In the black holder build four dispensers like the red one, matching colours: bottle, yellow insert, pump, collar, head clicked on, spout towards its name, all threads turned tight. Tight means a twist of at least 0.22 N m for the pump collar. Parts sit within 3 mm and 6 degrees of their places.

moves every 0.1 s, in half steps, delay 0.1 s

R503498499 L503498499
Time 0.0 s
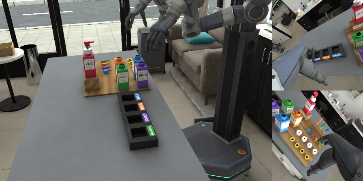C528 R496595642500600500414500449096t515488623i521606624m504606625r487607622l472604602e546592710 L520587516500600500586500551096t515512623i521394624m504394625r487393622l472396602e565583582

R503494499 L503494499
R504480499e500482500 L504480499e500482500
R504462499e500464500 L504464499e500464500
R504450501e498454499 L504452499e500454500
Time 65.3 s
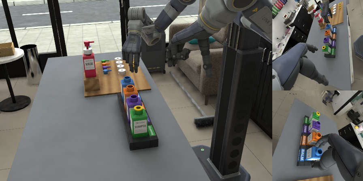C528 R494610522499600499479499402050t515514624i524579626m507579625r490541566l478539560e517601611 L533567412500600500570500429096t515512623i523394624m506394625r490460566l479461560e607556418

R493530604502498498500
R495532604e578522538
R495532604502496500500e579518530
R493532604e575514518
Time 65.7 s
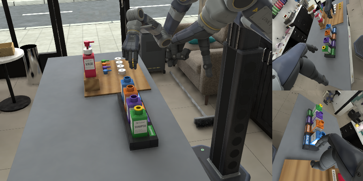C528 R492616544500600500480500402050t515514624i524579626m507579625r490541566l478539560e535607620 L533567412500600500570500429096t515512623i523394624m506394625r490460566l479461560e606556418

R493532602e568512511
R493532602
R493532604502498498500
R495532604
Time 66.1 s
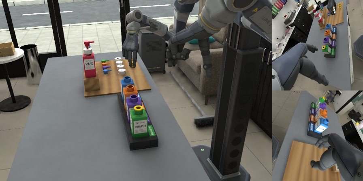C528 R491623566500600500482500402050t515514624i524579626m507579625r490541566l478539560e551610623 L533567412500600500570500429096t515512623i523394624m506394625r490460566l479461560e606556418

R495532604500498500500
R495532602
R493530602e517486527
R493530602
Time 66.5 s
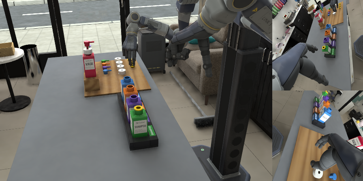C528 R489630589500600499483499401050t515514624i524579626m507579625r490541566l478539560e559610625 L533567412500600500570500429096t515512623i523394624m506394625r490460566l479461560e606556418

R495530602502498500500
R496528590
R496524576
R497524560
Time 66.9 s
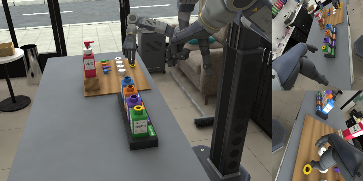C528 R488637610500600500484500401050t515514624i524579626m507579625r490541566l478539560e561607631 L533567413500600500570500429096t515512623i523394624m506394625r490460566l479461560e606556418

R498522544
R499516528
R501510516
R502506506
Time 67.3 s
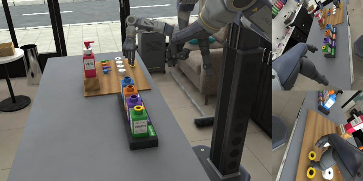C528 R487642620500600500484500401050t515514624i524579626m507579625r490541566l478539560e560605633 L532567413500600500570500429096t515512623i523394624m506394625r490460566l479461560e606556418

hold
hold
hold
hold
hold
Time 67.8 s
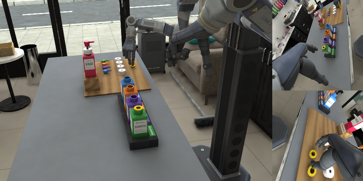C528 R487643621500600500484500401050t515514624i524579626m507579625r490541566l478539560e560605633 L532567413500600500570500429096t515512623i523394624m506394625r490460566l479461560e606556418

R500498500
R500498498
hold
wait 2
R502512500t500508500i500491500m500492500e502498502
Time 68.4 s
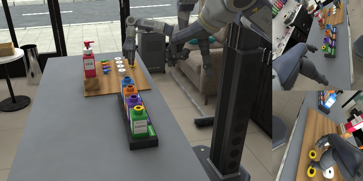C528 R487642620500600500484500401050t515514624i524579626m507579625r490541566l478539560e560605633 L532567413500600500570500429096t515512623i523394624m506394625r490460566l479461560e606556418

R502524500t500512500i500488500m500488500
R502528500t500511500i500488500m500488500
R502524500t500509500i500494500m500495500
R502516502t500502500i500496500m500496500
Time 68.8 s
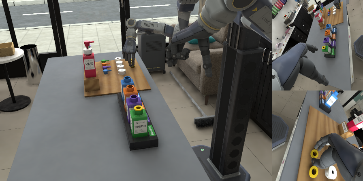C528 R487647620500600500484500401028t515524624i524568626m507568625r490541566l478539560e561605633 L533567413500600500570500429096t515512623i523394624m506394625r490460566l479461560e606556418

Rt500499500m500499500
Rt501504499i500497499m500496499r500500499l501500499
Rt501510498i499496499m500495498r500500497l501500497
Rt501511497
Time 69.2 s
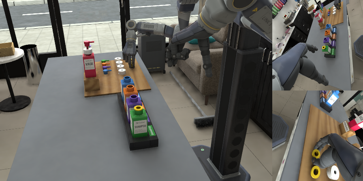C528 R487649620500600500484500401025t515525624i524565626m507566625r490541566l478539560e561606632 L533567412500600500570500429096t515512623i523394624m506394625r490460566l479461560e606556418

Rt501512497i499495499m499494498r500500497l501500497
Ri500494498m499493498r500500497
Rt500510498l501501498
Rr500500497l500500498
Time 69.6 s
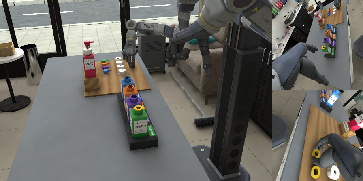C528 R487649620500600500484500401023t515527624i524564625m506566625r490541562l479539556e561606632 L533567413500600500570500429096t515512623i523394624m506394625r490460566l479461560e606556418

hold
Rt500511497i499496499r500501497l500500498
hold
hold
R500488498r500501498l500501499
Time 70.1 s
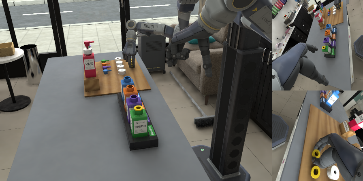C528 R487649620500600500484500401022t515526624i524563625m506565625r490541558l479540553e561606632 L533567413500600500570500429096t515512623i523394624m506394625r490460566l479461560e606556418

R500476494
R503464478
R504458458r500501499l500501499
R505460432
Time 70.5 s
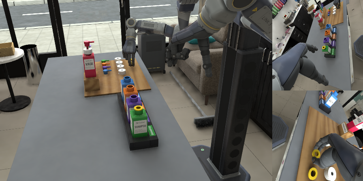C528 R487644618500600500484500401022t515526624i524563625m506565625r490542556l478541552e561606632 L532567413500600500570500429096t515512623i523394624m506394625r490460566l479461560e606556418

R506466412500500502500e501514476
R505468404e499516474
R505466402500502504500e493516474
R507466400500502504500e491514474
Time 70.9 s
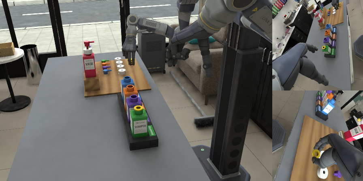C528 R488636600499600501484501401022t515526624i524563625m506565625r490543556l478542551e560609627 L533567412500600500570500429096t515512623i523394624m506394625r490460566l479461560e606556418

R507468402500502504500e485510477
R507468404500500506500
R507468404500502506500
R505468404500502506500
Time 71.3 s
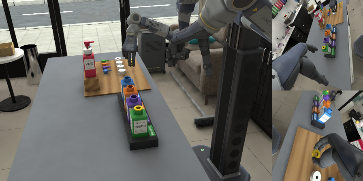C528 R488629578495600502483501402022t515526624i524563625m506565625r490543556l478542551e557611622 L533567412500600500570500429096t515512623i523394624m506394625r490460566l479461560e606556418

R505466402500502506500
R506466404502502508500
R506468404502502508500
R506468404500502508500
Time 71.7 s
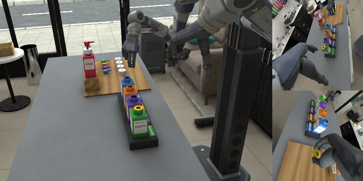C528 R489622557491600503481501402022t515526624i524563625m506565625r490543556l478542551e547611620 L533567412500600500570500429096t515512623i523394624m506394625r490460566l479461560e606556418

R506468404500502508500e415478484
R506466404500502508500
R507468402500502506500
R507472400500502506500
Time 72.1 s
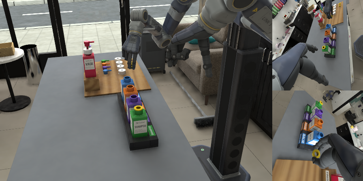C528 R490615535485599504480501402022t515526624i524563625m506565625r490543556l478542551e528606616 L533567412500600500570500429096t515512623i523394624m506394625r490460566l479461560e606556418

R507476400500502508500
R507484400500502508500
R507494400500502506500e447466425
R507498400500500506500
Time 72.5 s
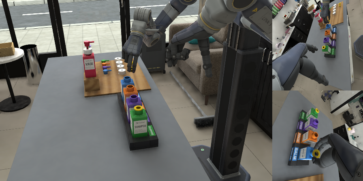C528 R491610513481598506478501402022t515526624i524563625m506565625r490543556l478542551e512599601 L532567412500600500570500429096t515512623i523394624m506394625r490460566l479461560e606556418

R507500398500500506500
R507504398
R507506402500500504500
R506506414500500504500
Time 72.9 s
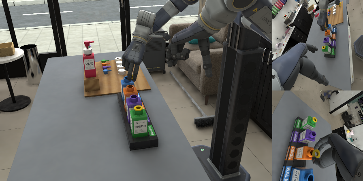C528 R492610490478597506477501403022t515526624i524563625m506565625r490543556l478542551e504591583 L533567412500600500570500429096t515512623i523394624m506394625r490460566l479461560e607556418

R503506426e497472438
R503508442498500502500e498478454
R502508458
R501508474t499511497m501493497
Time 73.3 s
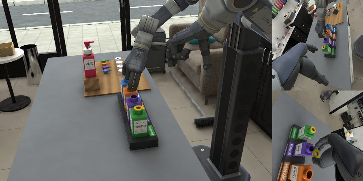C528 R492611472476597507477501403022t515526624i524563625m506565625r490543556l478542551e503585569 L533567412500600500570500429096t515512623i523394624m506394625r490460566l479461560e607556418

R501504486
R500502496
hold
hold
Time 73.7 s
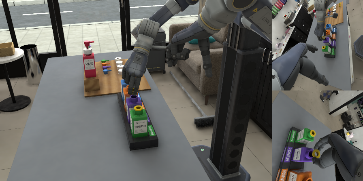C528 R492612468476597506477501403023t514526624i524563625m507565625r490543556l478542551e504584565 L533567412500600500570500429096t515512623i523394624m506394625r490460566l479461560e607556418

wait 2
R502498504
R502498506
hold
Rt502512498m499493498
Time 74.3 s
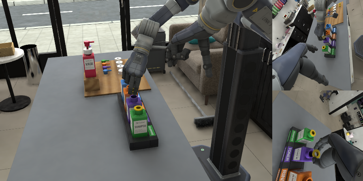C528 R492612468476597506477500403023t514526624i524563625m507565625r490543556l478542551e504584565 L533567412500600500570500429096t515512623i523394624m506394625r490460566l479461560e607556418

hold
hold
R502508500500500502500
R504514500500500504500
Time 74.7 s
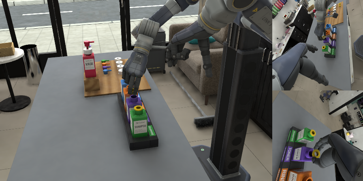C528 R492612468476597506477500403022t515526624i524563625m507565625r490543556l478542551e503584566 L533567412500600500570500429096t515512623i523394624m506394625r490460566l479461560e607556418

R504514500
R502510502
R502508504t500511497
R502504504
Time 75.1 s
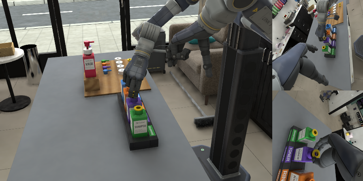C528 R492616468474596506477500403022t515526624i524563625m507565625r490543556l478542551e504586566 L533567412500600500570500429096t515512623i523394624m506394625r490460566l479461560e607556418

R504502502
R506500500
R508498500498500498500
R506498500498500496500
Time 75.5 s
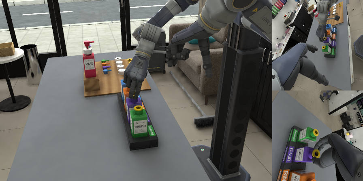C528 R493616468474596506477500403023t515526624i524563625m507565625r490543556l478542551e505586566 L533567412500600500570500429096t515512623i523394624m506394625r490460566l479461560e607556418

R502500502497500488500
R498500504495500482500
R496502506495500478500
R496502504495500480500
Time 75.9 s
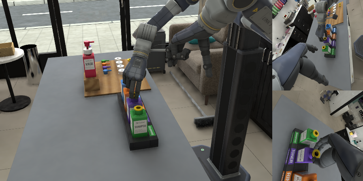C528 R494616468484599503477500403023t515526624i524563625m507565625r490543556l478542551e505587567 L533567412500600500570500429096t515512623i523394624m506394625r490460566l479461560e607556418

R498502504497500488500
hold
hold
R502500502
Rt501509498i499498500m500495498
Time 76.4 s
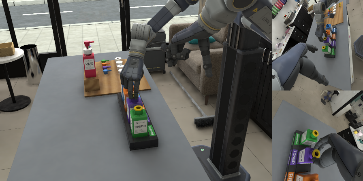C528 R493617468492600501477500403022t514526624i524563625m507565625r490543556l478542551e505588568 L533567412500600500570500429096t515512623i523394624m506394625r490460566l479461560e607556418

Rt500503499i500499500m500498499
R502498502t500499500i500501500m500501500
R502496502t500498500i500502500m500502500
R502494502500500498500t500497500i500503500m500503500
R500484504498500490500t500496500i500504500m500504500
R498476506497500486500t500492500i500511500m500510500r500500503l500499504
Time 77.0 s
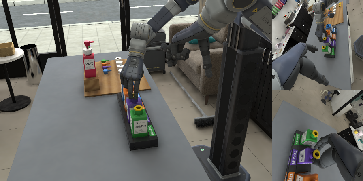C528 R493616468494600502477500403029t514523624i524566625m507568625r490543556l478542551e505587567 L533567412500600500570500429096t515512623i523394624m506394625r490460566l479461560e607556418

R499478520496500490500i500510500r500499504l500499503
R504486534t501496500r500498507l501498506
R504494540r500499504l501500503
R504500536i500501500r499501503l500500503
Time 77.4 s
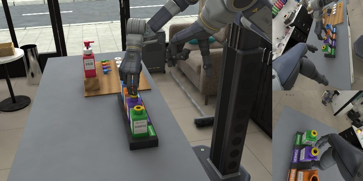C528 R494612472500600500477500403045t515516624i524576625m507577625r490541562l478540556e504588570 L532567412500600500570500429096t515512623i523394624m506394625r490460566l479461560e607556418

R503506520r500500502l500500502e499504516
R502512508r500500502
R502516502
R502518502r500499501l501500501
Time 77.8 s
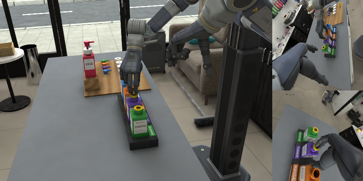C528 R494614476500600500477500403046t515516624i524577625m507577625r490541564l478540559e505590574 L533567412500600500570500429096t515512623i523394624m506394625r490460566l479461560e607556418

R502518504r500499501
R500516506r500499501l500499501
R500518506
hold
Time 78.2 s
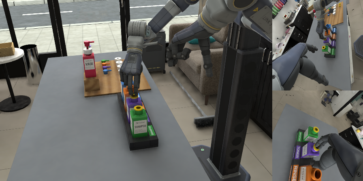C528 R494616476499600498477498403045t515516624i524577625m507577625r490540566l479539560e506591575 L533567413500600500570500429096t515512623i523394624m506394625r490460566l479461560e607556418

Rm499501501
Ri499501501
R502514506t500498500i499504501m499504501
R502506506
R500494506i500505500m500504501
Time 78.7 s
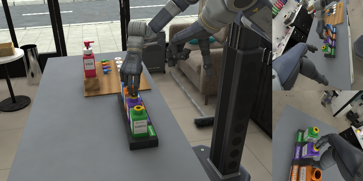C528 R494616476499600497478497403046t515516624i523577625m506577625r490540566l478539560e506592575 L533567412500600500570500429096t515512623i523394624m506394625r490460566l479461560e606556418

R500484506i500504500
R500474510i500501500
R500470532i500499500m501499499
R499472558i500498500
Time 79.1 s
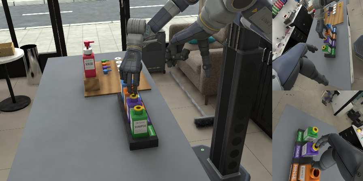C528 R493613477500600500477500403052t515514624i523581626m506581626r490540566l478539560e505590575 L532567412500600500570500429096t515512623i523394624m506394625r490460566l479461560e606556418

R498484584
R495494600e515526573
R495500608e522528579
R495502610e530530576
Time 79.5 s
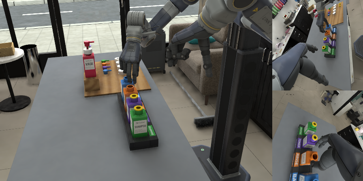C528 R493609493499600499477499403050t515514624i523580626m507580625r490540566l478539560e506594587 L533567412500600500570500429096t515512623i523394624m506394625r490460566l479461560e607556418

R497502610502498498500e539530572
R497502608
R495506608500498500500
R495514608500498500500
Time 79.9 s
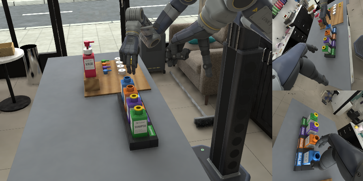C528 R491609516500600500478500403050t515514624i523580626m507580625r490540566l478539560e515601603 L533567412500600500570500429096t515512623i523394624m506394625r490460566l479461560e607556418

R495520608
R495526606502498500500
R495530606502496500500e573522529
R495530606
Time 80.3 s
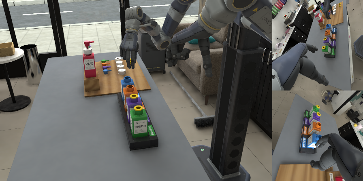C528 R490613539499600499479499402050t515514624i523580626m507580625r490540566l478539560e532609613 L533567412500600500570500429096t515512623i523394624m506394625r490460566l479461560e607556418

R495530606502498498500
R495530604502498498500
R495530606
R495528606500498500500
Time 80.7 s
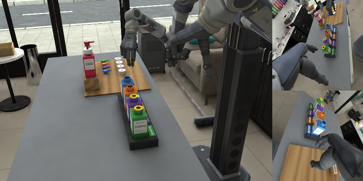C528 R489620562500600500480500402050t515514624i523580626m507580625r490540566l478539560e547613615 L533567412500600500570500429096t515512623i523394624m506394625r490460566l479461560e606556418

R495528604500496500500e527498513
R495530604
R493530606
R493528606502498500500
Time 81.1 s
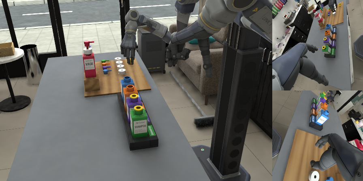C528 R487626584500600499482499402050t515514624i523580626m507580625r490540566l478539560e554613617 L533567412500600500570500429096t515512623i523394624m506394625r490460566l479461560e606556418

R495528604
R495528604
R495528604e500480542
R495528602500498500500
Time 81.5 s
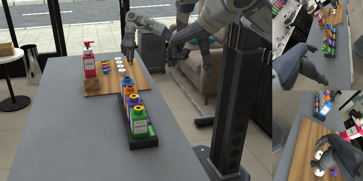C528 R486633607500600500483500401050t515514624i523580626m507580625r490540566l478539560e555611622 L533567412500600500570500429096t515512623i523394624m506394625r490460566l479461560e606556418

R496526592
R496522576
R499520560
R500520544
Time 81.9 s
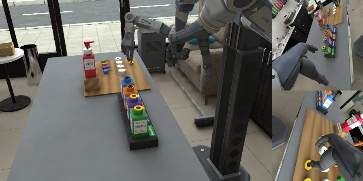C528 R485639627500600499484499401050t515514624i523580626m507580625r490540566l478539560e554606631 L532567413500600500570500429096t515512623i523394624m506394625r490460566l479461560e606556418

R499516528
R499510516
R502506508
R502502502
